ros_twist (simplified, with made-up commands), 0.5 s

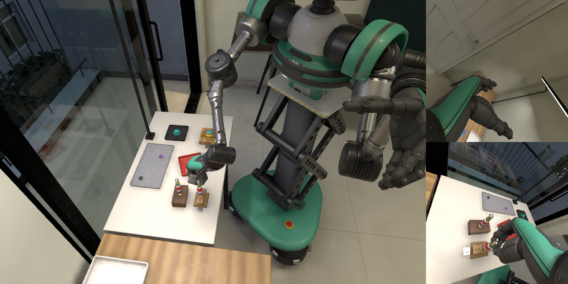R 526 5 114, -1 6 -100, 15 -99 -6, 0, tips 11 41 122, 24 58 125, 5 54 124, -10 42 57, -22 41 51. L 477 416 612, 95 -30 6, -30 -90 31, 96, tips 15 12 123, 21 -106 124, 4 -106 125, -13 -107 122, -28 -104 102. Camera 821 504 912, -41 -56 -72, -78 62 -4

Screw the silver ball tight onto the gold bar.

right_twist: {linear: {x: 0.001, y: 0.000, z: -0.001}, angular: {x: 0.00, y: 0.00, z: 0.38}}
right_gripper: {position: 0.009}
right_thumb: {thumb_x: -0.011, thumb_y: -0.030, thumb_z: 0.008}
right_index: {index_x: 0.001, index_y: 0.022, index_z: 0.005}
right_middle: {middle_x: 0.000, middle_y: 0.020, middle_z: 0.006}
right_ring: {ring_x: 0.000, ring_y: 0.000, ring_z: 0.000}
right_little: {little_x: 0.000, little_y: 0.000, little_z: 0.000}
left_twist: {linear: {x: 0.000, y: 0.000, z: 0.000}, angular: {x: 0.00, y: 0.00, z: 0.00}}
left_gripper: {position: 0.096}
left_thumb: {thumb_x: 0.000, thumb_y: 0.000, thumb_z: 0.000}
left_index: {index_x: 0.000, index_y: 0.000, index_z: 0.000}
left_middle: {middle_x: 0.000, middle_y: 0.000, middle_z: 0.000}
left_ring: {ring_x: 0.000, ring_y: 0.000, ring_z: 0.000}
left_little: {little_x: 0.000, little_y: 0.000, little_z: 0.000}
